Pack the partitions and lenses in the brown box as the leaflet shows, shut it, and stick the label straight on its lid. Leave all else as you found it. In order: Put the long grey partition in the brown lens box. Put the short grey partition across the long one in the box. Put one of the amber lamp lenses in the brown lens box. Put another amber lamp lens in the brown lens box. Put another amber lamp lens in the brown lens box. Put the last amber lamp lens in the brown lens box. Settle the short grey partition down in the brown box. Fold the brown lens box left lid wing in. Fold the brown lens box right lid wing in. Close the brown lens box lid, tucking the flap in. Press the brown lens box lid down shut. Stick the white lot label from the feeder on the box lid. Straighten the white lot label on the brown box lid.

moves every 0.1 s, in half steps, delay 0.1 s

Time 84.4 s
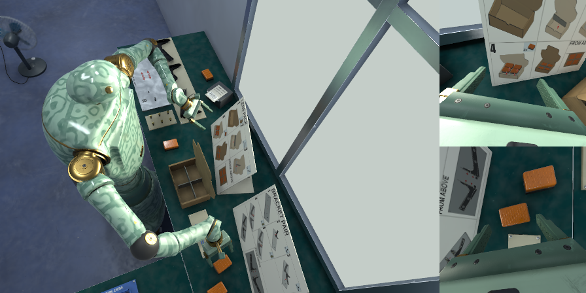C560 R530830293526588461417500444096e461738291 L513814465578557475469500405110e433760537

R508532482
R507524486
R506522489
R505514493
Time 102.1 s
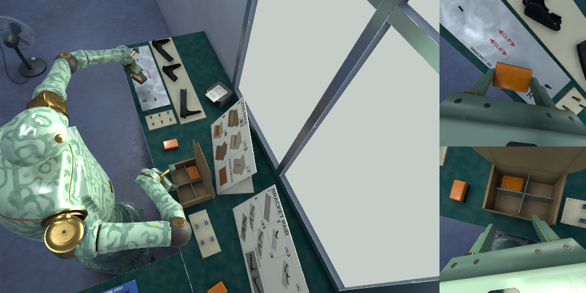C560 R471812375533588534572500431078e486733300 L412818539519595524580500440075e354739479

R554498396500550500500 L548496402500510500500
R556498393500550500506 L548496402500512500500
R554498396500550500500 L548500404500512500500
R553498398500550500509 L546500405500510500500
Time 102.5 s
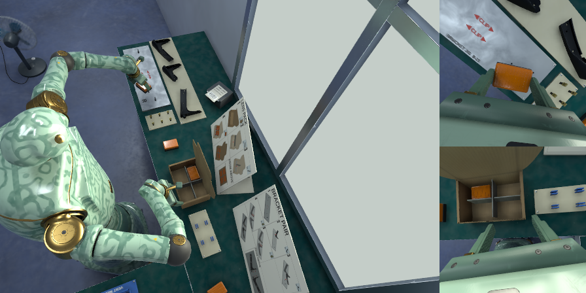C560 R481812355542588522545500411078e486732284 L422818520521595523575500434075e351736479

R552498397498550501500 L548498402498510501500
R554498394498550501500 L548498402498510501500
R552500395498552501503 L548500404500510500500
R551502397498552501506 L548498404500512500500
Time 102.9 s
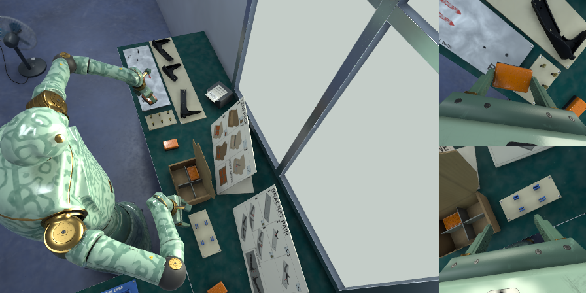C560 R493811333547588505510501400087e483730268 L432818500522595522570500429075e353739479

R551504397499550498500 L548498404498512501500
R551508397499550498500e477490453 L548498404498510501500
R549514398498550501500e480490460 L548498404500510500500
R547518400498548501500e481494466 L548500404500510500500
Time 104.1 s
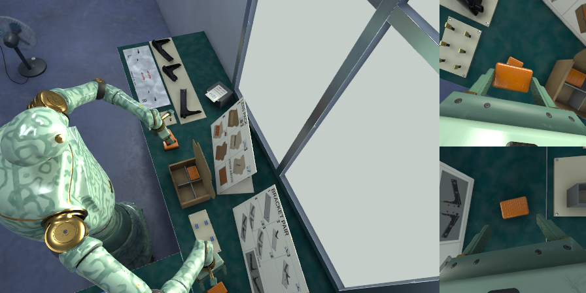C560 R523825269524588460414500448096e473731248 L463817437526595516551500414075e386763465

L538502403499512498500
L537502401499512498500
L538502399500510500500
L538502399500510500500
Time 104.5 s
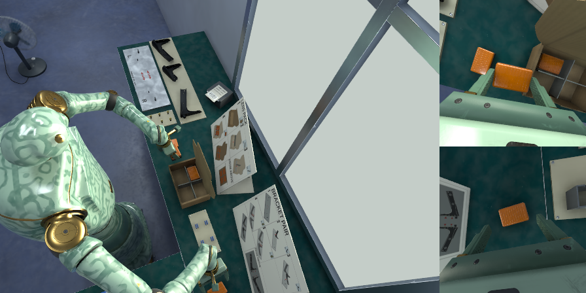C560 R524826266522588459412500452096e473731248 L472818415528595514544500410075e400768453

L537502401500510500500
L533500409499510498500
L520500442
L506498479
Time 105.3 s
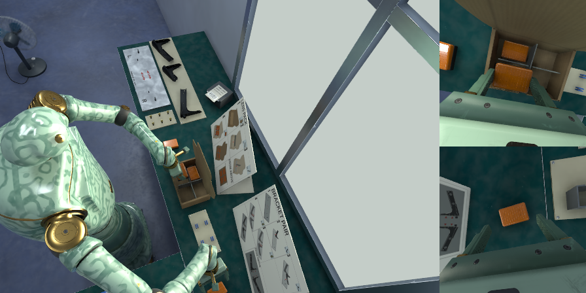C560 R524826266523588459412500452096e473731248 L481818391529595512537500407075e414770436

hold
hold
L495522506
L492544509501502502500
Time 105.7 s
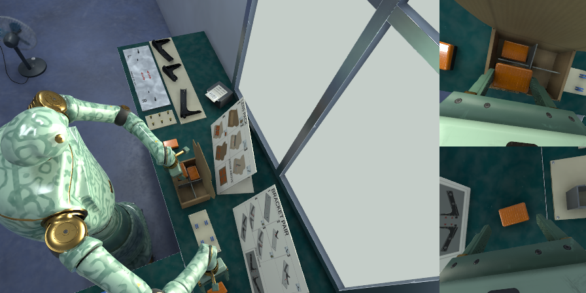C560 R524826266523588459412500452096e473731248 L481819392529595511537500407075e414770436

L492552509
L497548503
L498534501
L498522499
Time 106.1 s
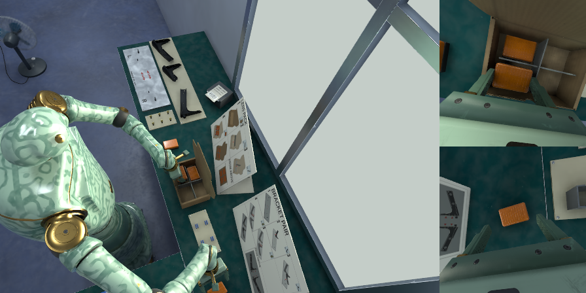C560 R524826266523588459412500452096e473731248 L480830393528595512536501407075e411772435

L501518496
L502518493
L503518495
L502516499
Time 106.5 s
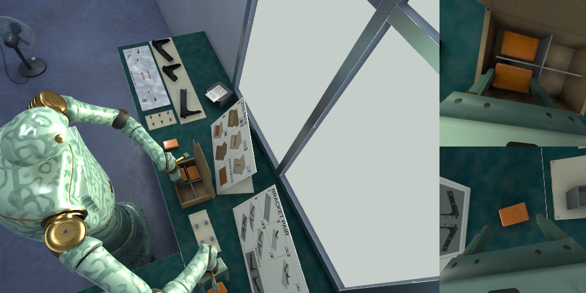C560 R524826266523588459412500452096e473731248 L481834392528595511536501407075e411773434

L502516501
L502514501499500498503
L501508502
L499502504500500500500
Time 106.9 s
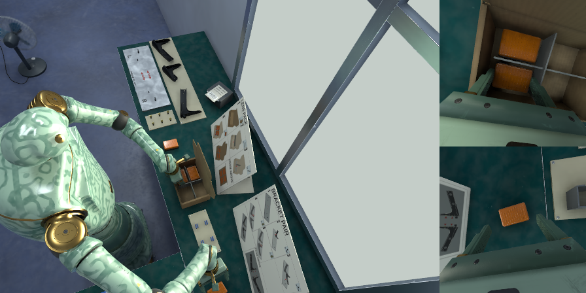C560 R524826266523588459412500452096e473731248 L481837392529595511536500407078e411774432

hold
hold
hold
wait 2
R505522488500494500500
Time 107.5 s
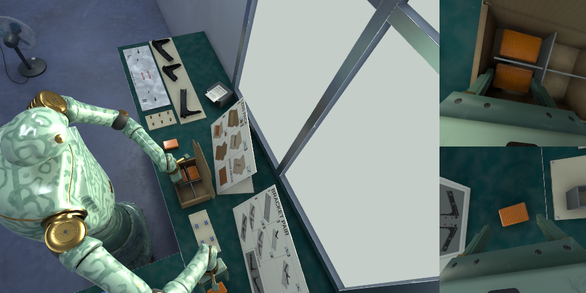C560 R524826266523588459412500452096e473731248 L481837392529595511536500407078e411774433

R510544476500488500500e502516508
R508544477500490500500
R506532484
R505526488499498498500
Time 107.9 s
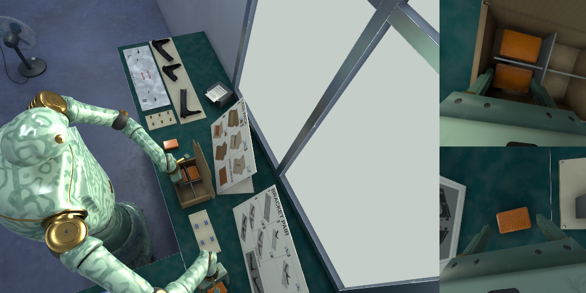C560 R526834262525588461415500447096e473734250 L481837392529595511536500407078e411774433

R505522490
R504512493
R501504498
hold
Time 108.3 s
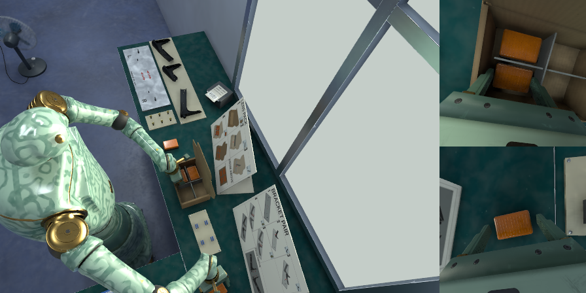C560 R527837260526588460416500446096e474737251 L481837392529595511536500407078e411774433

R498498501500500500477
hold
hold
R500500500
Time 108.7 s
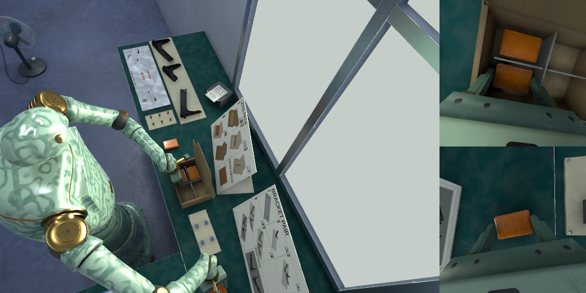C560 R527837260526588460416500446075e474737251 L481837392529595511536500407078e411774433

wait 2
R501470502 L500482500
R500444506500498500500 L500460500
R493442533500488500500 L499438502500496500500
R486454565500476500500 L496430507500492500500
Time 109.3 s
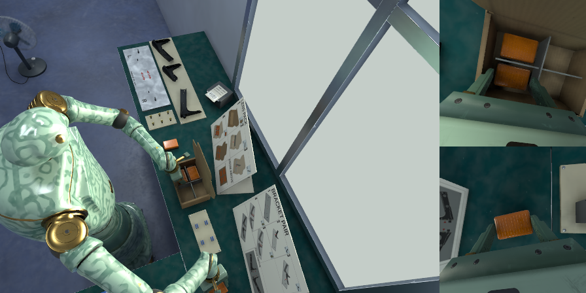C560 R527830262526588461417500445075e473733248 L481832393529595511536500407078e411773434

R483466591500470500500 L493444517500484500500
R481478604500466500500e518492524 L492464528500474500503
R478484609500464500500e522494533 L488478535501466502500
R478484607500462500500 L487484539501462502507
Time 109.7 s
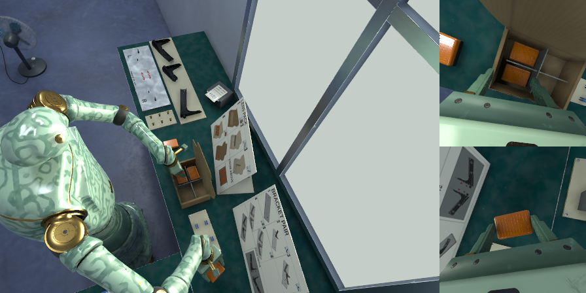C560 R523824282535588468432500427075e474730250 L480821397527595515550500413081e411771437

R478482607500462500500 L485488542500460500500
R478482607500464500500 L484488544500458500504e488506508
R477484609500464500500 L482492545500456500500e487506506
R477484609500462500500 L481496548500454500503e488504508
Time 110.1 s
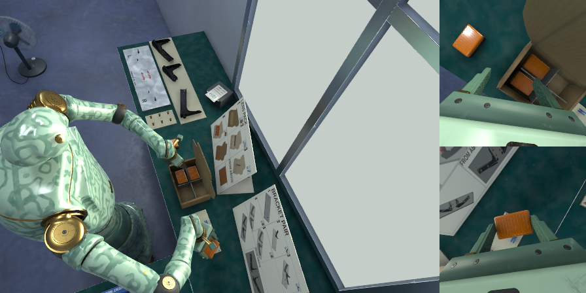C560 R518820305542588479455500411075e479730258 L477819406521595522574500433089e409771440

R477484609500462500500 L481498549502452499500e490502507
R476486607500464500500 L481502549501452502504e490504507
R474490608500464500500 L484506543501458502500
R474492608502464499500 L486506538500464500500
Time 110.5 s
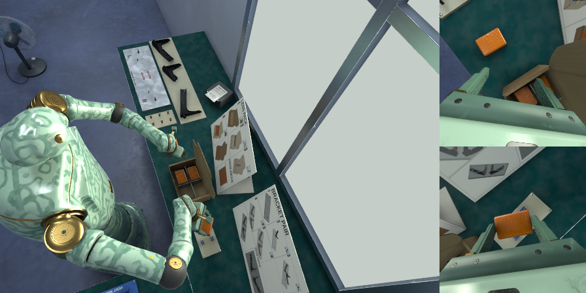C560 R513817329546588491482499402075e484731271 L473819417511595528593500463096e407772441

R472496609502462499500 L485506534500466500500
R470498607501462502500 L485508534502464499500
R470500607500464500500e505504574 L485510534502464499500
R468500608502464499500 L486510536500464500500
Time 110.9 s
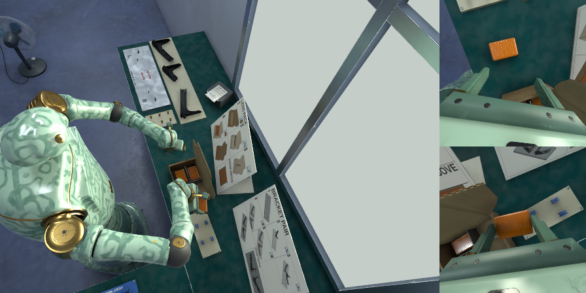C560 R508817353546588504510499400075e486733285 L470821425504595531599500489096e405773443

R468500608502462499500 L486512538500462500500
R470502601502466499500 L484514536500462500500
R481500562500478500500 L484516536501462502500
L485514534500464500500
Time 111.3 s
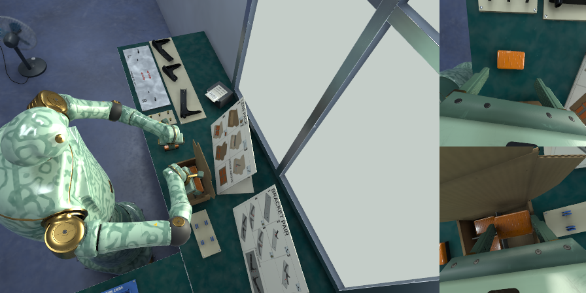C560 R501817375544588516535500406075e486735301 L466824433495595530598500517096e403773444

R500498500 L491508519500476500500
R499500498
R499500498502500499500 L500498500
hold
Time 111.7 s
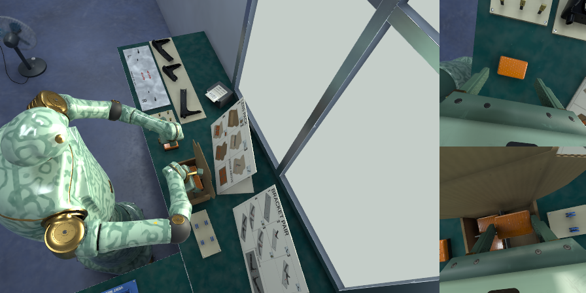C560 R501817376544588517536500407075e485735303 L465825436490595529595500532096e403773445

hold
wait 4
L498498499
hold
hold
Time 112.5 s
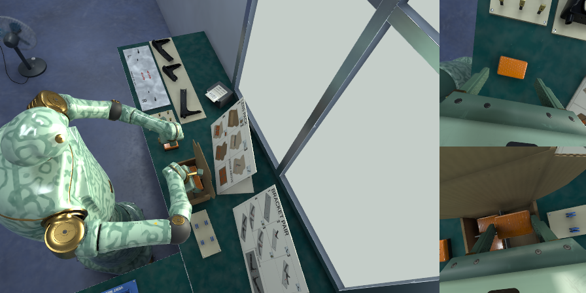C560 R501817376544588517536500407075e485735303 L465825436490595529595500531096e402773445

hold
R512520498
R525540499
R520550498
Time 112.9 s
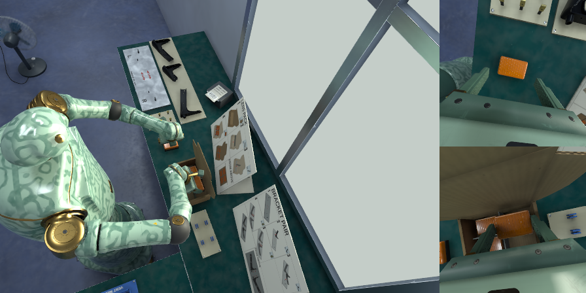C560 R503821376544588517536500407075e485736303 L465825436490595529595500531096e402773445

R511548501
R502534506
R495520512
R493510517
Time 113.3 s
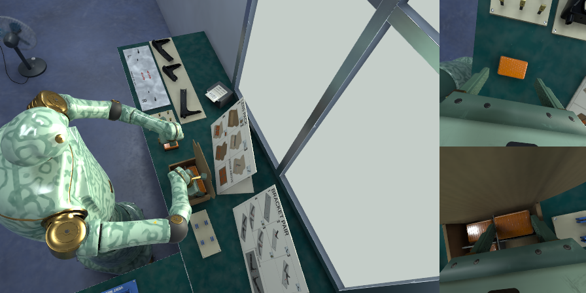C560 R505829376544588517536500407075e483742305 L465825436490595529595500531096e402773445

R493502517500500500500
R498498501
R506498484
R506504484
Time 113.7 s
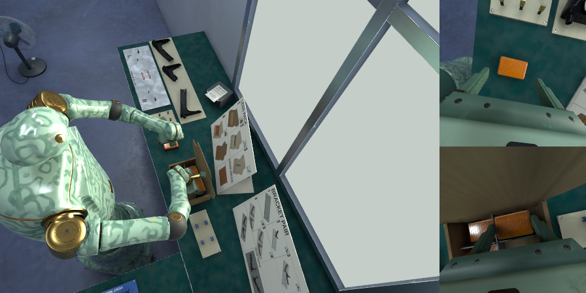C560 R505830378544588517536500407075e482744307 L465825436490595529595500531096e402773445

R503512495
R499516502
R495516506
R497516503
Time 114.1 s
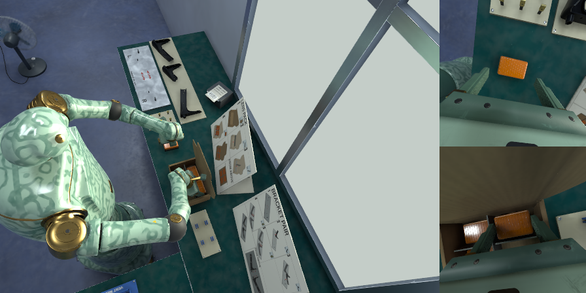C560 R505834377544588517536500407075e481746307 L465825436490595529595500531096e402773445

R498516501
R500516500
R500516500500500500503
hold
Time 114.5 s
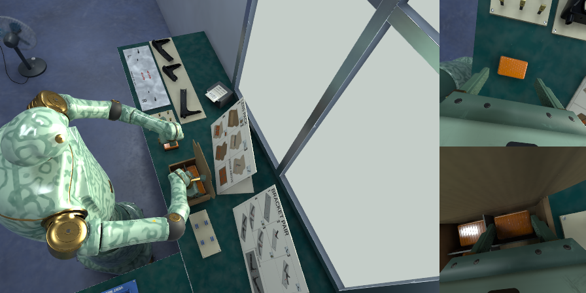C560 R505837377544588517536500407075e481747308 L465825436490595529595500531096e402773445

R499504496
hold
hold
hold
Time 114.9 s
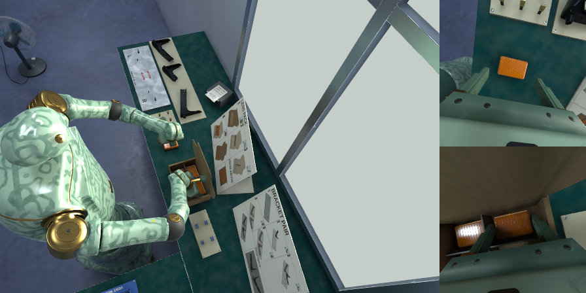C560 R505837377544588517536500407078e480748308 L465825436490595529595500531096e402773445

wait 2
L497526509
L493550517500502500500
L493548517
L494536514
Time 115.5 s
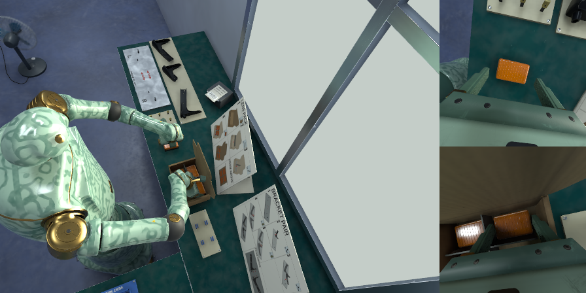C560 R505837377544588517536500407078e480748308 L464833439490595529595501530096e401774445

L497530509
L496526507
L497514505
hold
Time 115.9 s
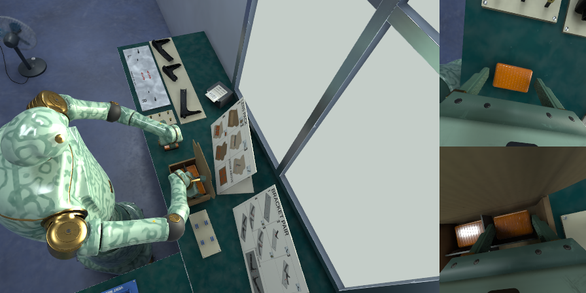C560 R505837377544588517536501407078e480748308 L463838441490595529595501530096e400775444

hold
L500500500499500498477
hold
hold
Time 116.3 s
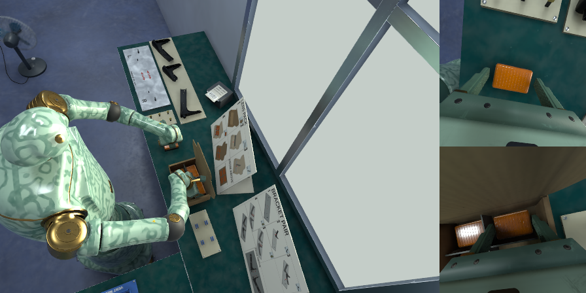C560 R505837377544588517536500407078e480748308 L463839441491595529595500530079e400775445

hold
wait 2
R499482498 L499470498
R499458498 L500442494501504502500
R500434500e518454490 L509434474502516501500
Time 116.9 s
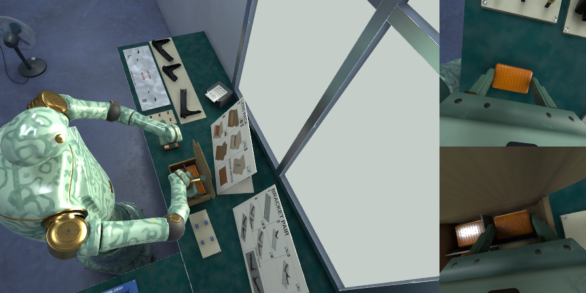C560 R505836377544588517536500407078e481747307 L463836441491595529595500530075e399775445

R499424498502496501494 L519442452500530500500
R506432484517484501500 L526452434500542500500
R508448470532470501494 L529462424501548502500
R507452462539462499500 L532464419500552500500
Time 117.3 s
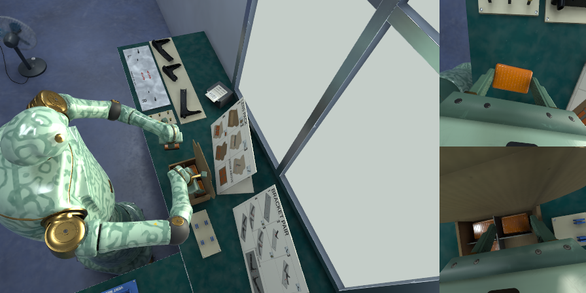C560 R505822376542587524541505409072e485738300 L467824432497595531599500510075e403773445

R508448458541460496493 L530468420500552500500
R505444455539460492500 L528474420500550500500
R505442453540458488494 L530480418500550500500
R508440450537456485500 L532484417500552500500
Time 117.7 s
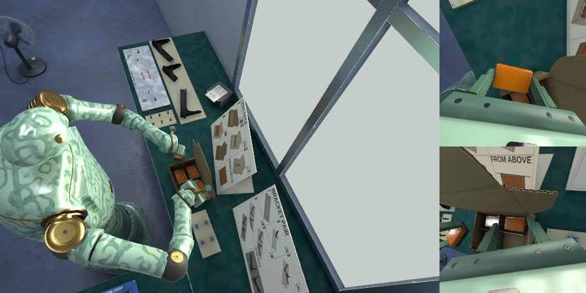C560 R507811367533575558565527429059e484734273 L474817414509595530596500472075e409772438

R507440446534452479494 L532490417500552500500
R509440445530450476500 L530498418498550501500
R511442445525448472494 L531504416498550501500
R520448448515446468500 L530508414499550498500
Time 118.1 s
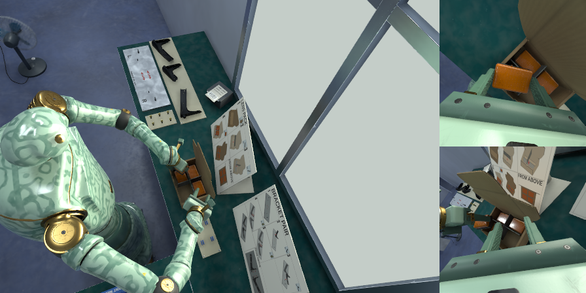C560 R508798356517554583588530463047e478727255 L481815396519595525578501437075e416770430

R531460457507444467493 L530512414499552498500
R542486481495442470500e524490545 L530514414498552499500
R548512508486442473494e537510581 L528514420498548499500
R547532525479446479500e542522611 L519508451499530498500
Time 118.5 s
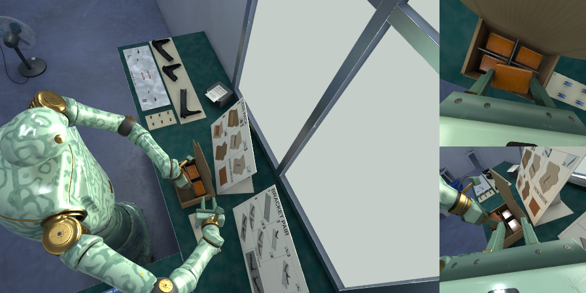C560 R515790348493547588600508504034e480721257 L487818377526595515548501412075e422768421

R538536530476452484500e534526619
R521522521483470491500e518518580
hold
hold
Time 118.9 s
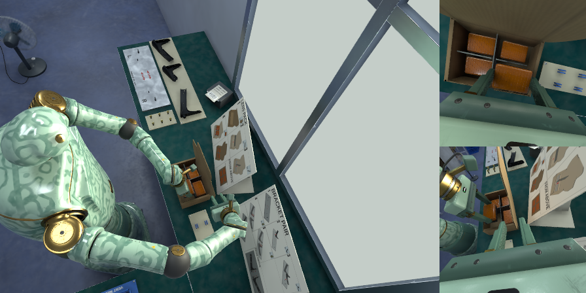C560 R523796353471561574593500536028e486725278 L490819371529595512536500407075e424767417

hold
hold
hold
hold
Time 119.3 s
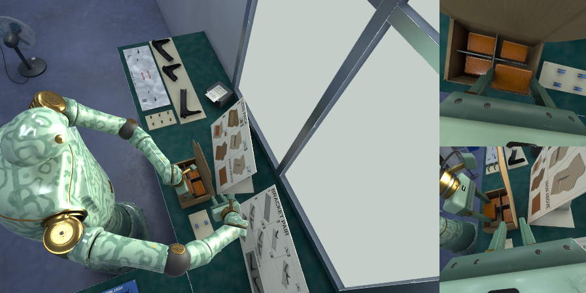C560 R523796353471562573593500536028e486725279 L490819371529595511536500407075e424767417

hold
L498520499
L496542499
L496550501
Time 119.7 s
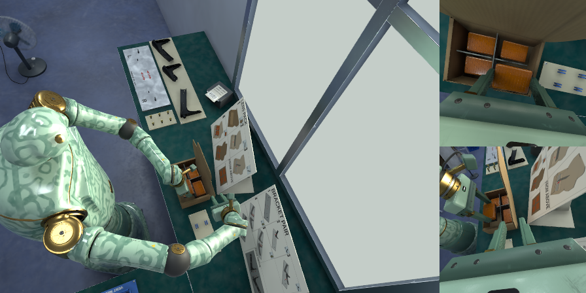C560 R523796353471562573593500536028e486725279 L490821371529595511536500407075e424767417

L498544501
L498532499
L498522501
L497518503
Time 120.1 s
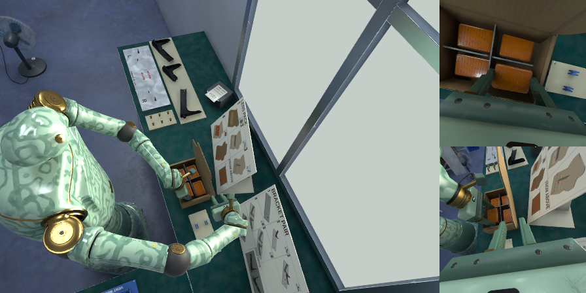C560 R523796353471562573593500536028e486725279 L489830371529595512536500407075e422770415

L497518505
L500516506
L501516504
L502516501
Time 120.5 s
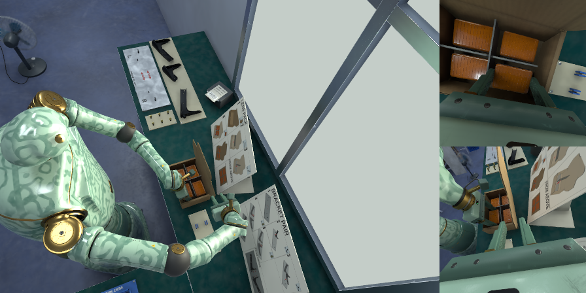C560 R523796353471562573593500536028e486725279 L489835372529595512536500407075e421771415

L502516501500500500503
L502508499
L499502498
hold
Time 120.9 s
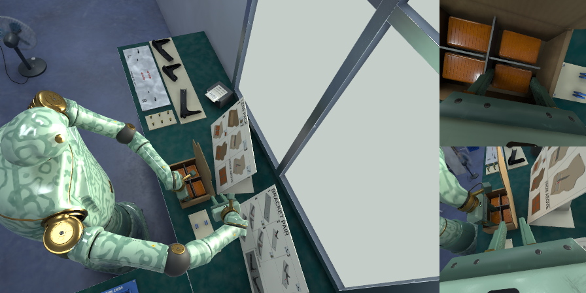C560 R523796353471562573593500536028e486725279 L490838372529595512536500407078e421771413

hold
hold
hold
L499482498
L499466498
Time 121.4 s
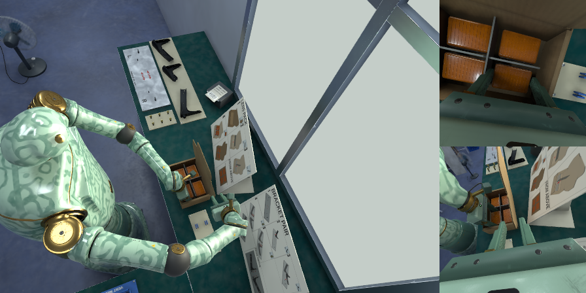C560 R523796353471562573593500536028e486725279 L490837372529595512536501407078e421771413

L500458500
L497458505
L489472526
L482488551500500500473
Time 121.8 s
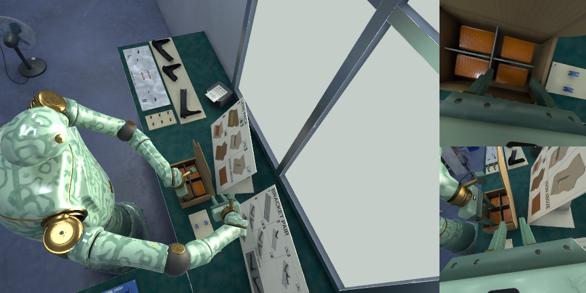C560 R523796353471562573593500536028e486725279 L489829372529595511536500407078e422770416

L479500556
L483508547501500502467
L490524528
L497534509
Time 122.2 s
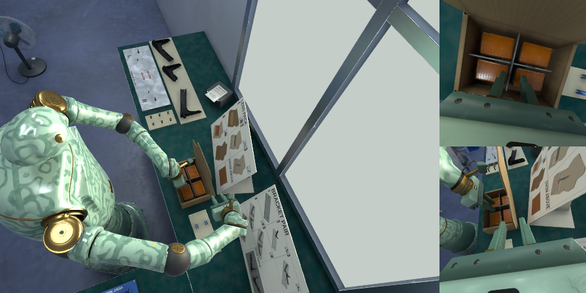C560 R523796353471562573593500536028e486725279 L486829383529595511536500407031e418771426

R500500500 L498524501500500500500
L498508501
hold
L498500501500500500469
